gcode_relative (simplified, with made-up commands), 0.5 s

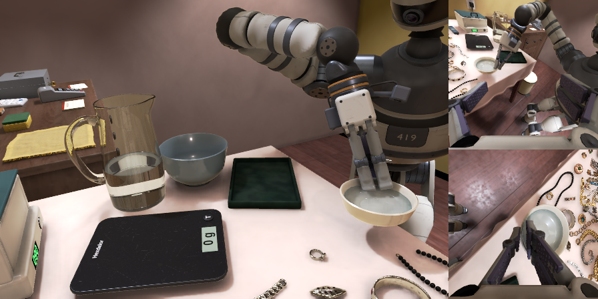R 435 -85 81, 30 36 -88, 95 1 32, 10. L 363 133 232, -15 -90 -40, -96 4 28, 120. Camera 958 -128 352, -84 -37 -40, -38 92 -5

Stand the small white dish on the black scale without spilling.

T1 G91 G1 X7.2 Y-11.3 Z3.6 A-0.4 B-0.1 C-3.5 S0.0
